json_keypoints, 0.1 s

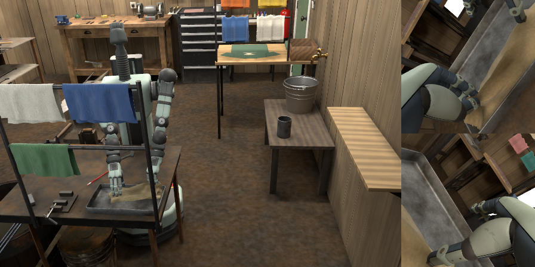R 649 2 794, 23 2 -97, 97 11 23, 81, tips 27 -2 105, 18 93 103, 3 93 105, -11 91 102. L 605 148 788, 0 0 -100, -95 32 1, 0, tips 13 -39 102, 18 -48 105, 3 -47 104, -11 -43 102. Base. Camera 1912 309 1724, -88 4 -47, 7 100 -4
{"right": {"points": [621.5, -0.7, 910.4, 599.9, -3.2, 782.1, 697.3, 7.4, 804.9], "thumb": [27.5, -2.4, 105.2], "index": [18.1, 93.3, 102.5], "middle": [3.3, 93.2, 104.7], "ring": [-10.9, 91.1, 102.0]}, "left": {"points": [605.7, 147.9, 908.0, 595.7, 151.4, 788.1, 614.7, 145.0, 788.0], "thumb": [12.8, -39.0, 102.0], "index": [17.7, -48.3, 105.1], "middle": [3.3, -46.8, 104.0], "ring": [-10.5, -43.3, 101.9]}, "base": [0.0, 0.0, 0.000]}

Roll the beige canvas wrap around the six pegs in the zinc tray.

{"right": {"points": [621.6, -0.8, 910.4, 618.2, -1.3, 786.4, 679.2, 5.3, 800.7], "thumb": [61.6, 67.8, 74.6], "index": [22.2, 118.5, 84.2], "middle": [3.3, 120.6, 93.1], "ring": [-13.4, 111.7, 90.9]}, "left": {"points": [605.7, 147.9, 907.9, 595.7, 151.5, 788.0, 614.7, 145.1, 787.9], "thumb": [15.1, -53.1, 94.9], "index": [17.2, -36.6, 100.6], "middle": [3.2, -43.3, 102.6], "ring": [-10.5, -43.2, 101.9]}}
